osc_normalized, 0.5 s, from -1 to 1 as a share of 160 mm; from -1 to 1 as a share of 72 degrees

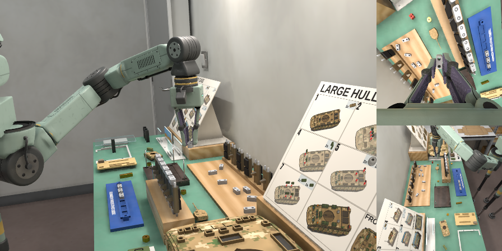R 701 -88 1018, 2 0 -100, -89 45 -1, 14. Base. Camera 459 -1035 1275, 24 95 -22, 96 -26 -6

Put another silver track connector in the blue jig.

[-0.665, 0.342, -0.082, -0.001, 0.000, 0.190, 1.00, 0.000, 0.000, 0.000]
